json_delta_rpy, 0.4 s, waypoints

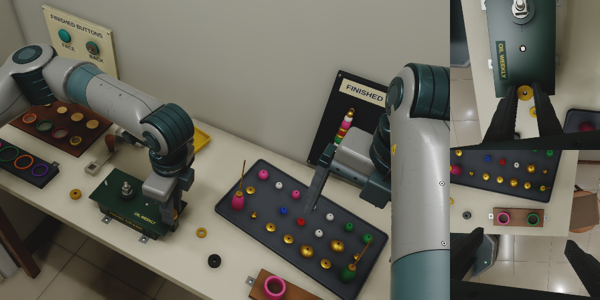R 523 -474 292, 0 0 -100, 0 -100 0, 128. L 496 -145 60, 0 0 -100, 98 21 0, 24. Camera 136 -456 822, 57 32 -76, 55 -83 7

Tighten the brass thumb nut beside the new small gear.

{"right": {"rotation": {"roll": -0.1, "pitch": -0.1, "yaw": 0.0}}, "left": {"position": {"x": -0.5, "y": 0.5, "z": -0.1}, "rotation": {"roll": -0.2, "pitch": 0.1, "yaw": 47.5}, "grip": 0.30}}
